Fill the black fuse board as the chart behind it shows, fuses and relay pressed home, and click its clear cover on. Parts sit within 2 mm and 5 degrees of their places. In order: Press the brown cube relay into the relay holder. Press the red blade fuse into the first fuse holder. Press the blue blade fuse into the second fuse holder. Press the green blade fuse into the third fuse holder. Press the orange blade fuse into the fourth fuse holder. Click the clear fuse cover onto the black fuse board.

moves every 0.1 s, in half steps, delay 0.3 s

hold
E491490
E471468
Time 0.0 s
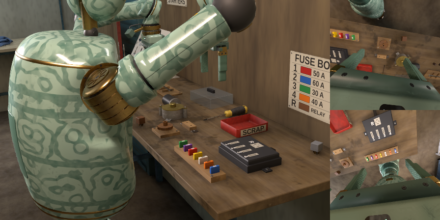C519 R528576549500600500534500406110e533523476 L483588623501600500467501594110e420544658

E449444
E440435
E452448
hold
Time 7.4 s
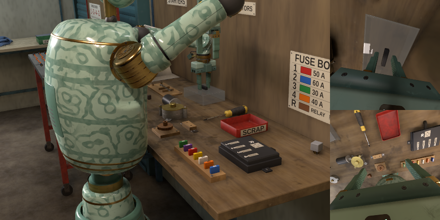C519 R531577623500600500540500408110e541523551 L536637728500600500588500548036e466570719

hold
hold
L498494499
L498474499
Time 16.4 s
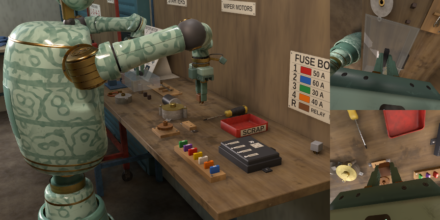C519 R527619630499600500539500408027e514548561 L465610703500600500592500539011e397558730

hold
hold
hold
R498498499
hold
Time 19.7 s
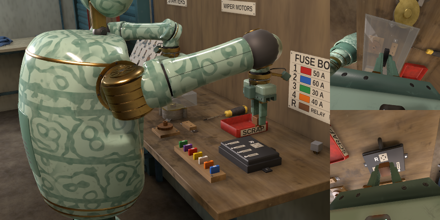C519 R565619563500600500539500408027e550548493 L500610636500600500592500539011e432558663

R496554507501498498500
R498564506
R500554503
R500532500
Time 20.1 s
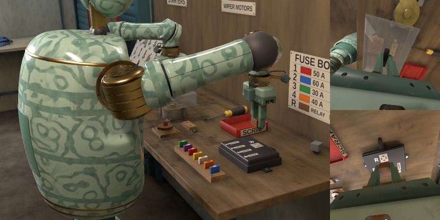C519 R565623563500600500539500408027e550550494 L500610636500600500592500539011e432558663

R498510499
hold
hold
R500504500
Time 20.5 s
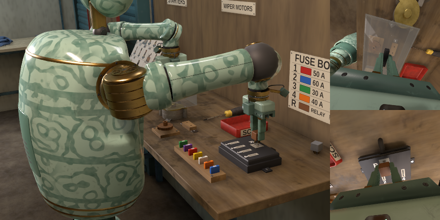C519 R565633564501600500540500408027e550556496 L500610636500600500592500539011e432558663

R500510500
R497514500
R498514499
R498514499500502500500
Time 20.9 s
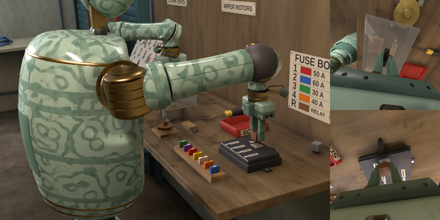C519 R565634564501600500540500408027e551557496 L500610636500600500592500539011e432558663

R498516499
R498522499
R498526499
R498528499
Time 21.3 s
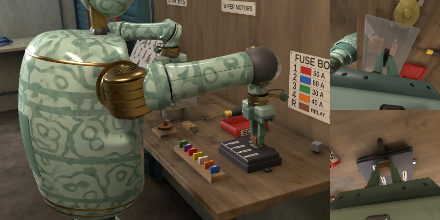C519 R565636564501600500539500408027e551559496 L500610636500600500592500539011e432558663

R498528499
R498526499
hold
R498518499
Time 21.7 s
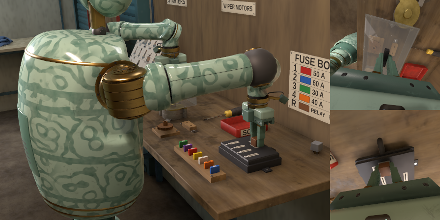C519 R565638564501600501539500408027e550560496 L499610636500600500592500539011e432558663

R498506499
R498500499
R498494499
hold
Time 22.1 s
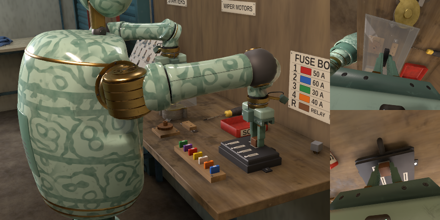C519 R565638564500600500539500408027e550560497 L500611636500600500592500539011e432558663

hold
R498494499500498500515
hold
hold
hold
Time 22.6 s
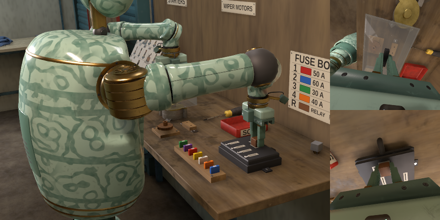C519 R565638564500600500539500408027e551560496 L500610636500600500592500539011e432558663

R500486500
R500464500
R483450499
R452454499500500500497
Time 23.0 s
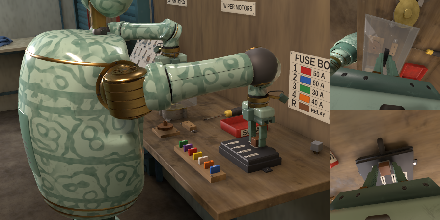C519 R565637564500600500540500408042e551559496 L500610636500600500592500539011e432558663

R423470498
R406490500499500502497
R401500500499500502493
R399504499
